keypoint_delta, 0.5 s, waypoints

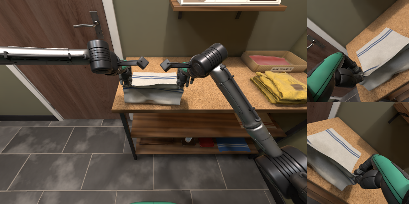R 113 340 407, 0 99 10, -6 -10 99, 0, tips 14 45 124, 23 52 126, 4 50 125, -13 47 122, -28 49 109. L -105 333 414, 1 99 12, -7 12 -99, 0, tips 16 -40 125, 23 -53 126, 3 -49 125, -12 -46 122, -28 -88 110. Base. Head 0 38. Camera 1257, 0 74 68, 100 0 0

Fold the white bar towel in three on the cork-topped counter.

R501531546500500487500501496t505532483i495477489m501491495r500501500l500501500 L500531548500501492500502492t504465481i496523489m502508495r500500500l500499500 B500500500
